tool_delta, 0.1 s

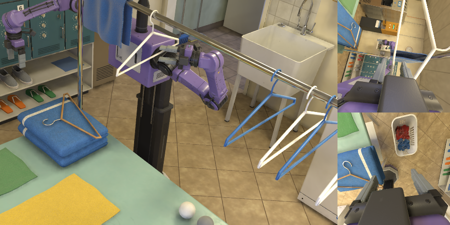R -620 1014 1845, 0 100 0, -71 0 70, 94. L 63 776 1600, -98 4 19, -3 -100 2, 40. Camera 1335, 6 55 83, 99 -11 0

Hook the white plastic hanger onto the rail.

R500500500 L507500471500500500500
